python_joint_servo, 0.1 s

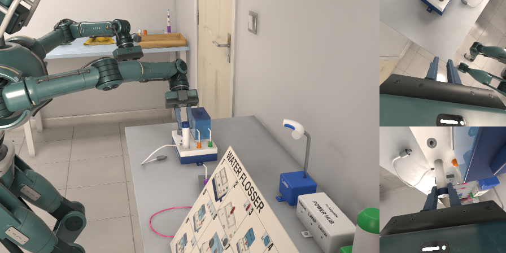R joints 98 -7 -121 36 -90 103 -52, 597 -134 132, 1 -63 -78, 100 -1 2, 25. L joints 108 64 -96 107 -68 73 -27, 460 222 209, 16 -42 -89, -93 -36 0, 21. Torso joints 334. Base. Camera 348 -1408 696, 19 90 -40, 98 -21 -1
right.servo_j([1.712, -0.127, -2.109, 0.631, -1.568, 1.799, -0.900])
right.gripper.move(0.025)
left.servo_j([1.881, 1.114, -1.681, 1.862, -1.179, 1.273, -0.472])
left.gripper.move(0.021)
torso.move(0.334)
base.move(0.000, 0.000, 0.000)

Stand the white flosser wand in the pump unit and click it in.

right.servo_j([1.686, -0.127, -2.114, 0.621, -1.570, 1.778, -0.901])
right.gripper.move(0.000)
left.servo_j([1.881, 1.107, -1.682, 1.854, -1.177, 1.274, -0.473])
torso.move(0.333)
